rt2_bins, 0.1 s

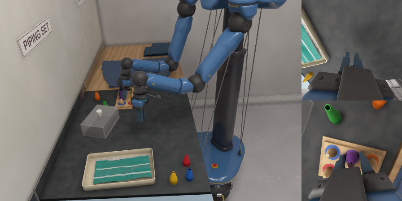R 558 -268 838, 26 -3 -97, -11 -99 0, 46. L 620 120 917, 5 -1 -100, -80 -59 -4, 16. Base. Camera 1080 1098 1692, -40 -75 -53, -86 51 -6

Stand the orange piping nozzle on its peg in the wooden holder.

0 128 128 137 128 128 128 130 128 128 128 128 128 128 211 128 128 128
